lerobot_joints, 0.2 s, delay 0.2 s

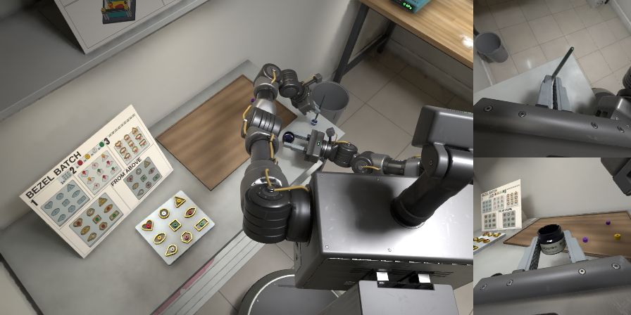R joints 47 10 -98 64 20 23 -124, 539 141 88, 26 97 0, 97 -26 0, 42. L joints 60 2 -21 29 -73 -30 3, 675 34 101, 12 -64 -76, -99 -17 -1, 5. Torso joints 861. Base. Camera -264 350 1267, 52 -2 -86, 4 -100 4
{"right_j1.pos": 47.0, "right_j2.pos": 9.5, "right_j3.pos": -98.0, "right_j4.pos": 63.7, "right_j5.pos": 19.9, "right_j6.pos": 23.3, "right_j7.pos": -123.7, "right_grip.pos": 38, "left_j1.pos": 59.7, "left_j2.pos": 1.7, "left_j3.pos": -21.4, "left_j4.pos": 28.5, "left_j5.pos": -72.8, "left_j6.pos": -30.5, "left_j7.pos": 2.9, "left_grip.pos": 5, "t1.pos": 861.2, "forward.pos": 0.0, "left.pos": 0.0, "turn_left.pos": 0.0}

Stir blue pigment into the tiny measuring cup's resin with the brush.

{"right_j1.pos": 47.0, "right_j2.pos": 9.5, "right_j3.pos": -98.1, "right_j4.pos": 63.9, "right_j5.pos": 19.9, "right_j6.pos": 23.0, "right_j7.pos": -123.8, "right_grip.pos": 30, "left_j1.pos": 60.1, "left_j2.pos": 1.8, "left_j3.pos": -20.3, "left_j4.pos": 27.1, "left_j5.pos": -72.9, "left_j6.pos": -30.9, "left_j7.pos": 1.3, "left_grip.pos": 0, "t1.pos": 861.2, "forward.pos": 0.0, "left.pos": 0.0, "turn_left.pos": 0.0}
